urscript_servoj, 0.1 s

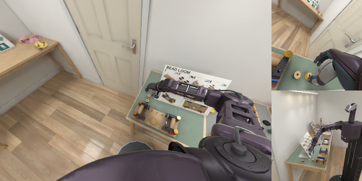R joints 50 56 -77 104 49 -40 23, 484 -171 122, 1 1 -100, 83 55 1, 38, tips 13 14 105, 20 65 105, 5 65 106, -9 34 55, -18 34 50. Torso joints 788. Base. Head -8 55. Camera 122 -13 698, 57 -8 -82, -14 -99 0
servoj([0.8660, 0.9818, -1.3353, 1.8099, 0.8639, -0.6903, 0.3953])
rq_move(135)
set_thumb([0.013, 0.014, 0.105])
set_index([0.020, 0.065, 0.105])
set_middle([0.005, 0.065, 0.106])
set_ring([-0.009, 0.034, 0.055])
set_little([-0.018, 0.034, 0.050])
set_torso([0.788])
set_base([0.000, 0.000, 0.0000])
set_head([-0.1405, 0.9594])

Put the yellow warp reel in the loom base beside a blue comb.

servoj([0.8647, 0.9101, -1.3260, 1.6515, 0.8574, -0.6728, 0.4154])
rq_move(133)
set_thumb([0.013, 0.014, 0.104])
set_index([0.021, 0.065, 0.105])
set_middle([0.005, 0.064, 0.105])
set_little([-0.018, 0.033, 0.050])
set_head([-0.1432, 0.9576])
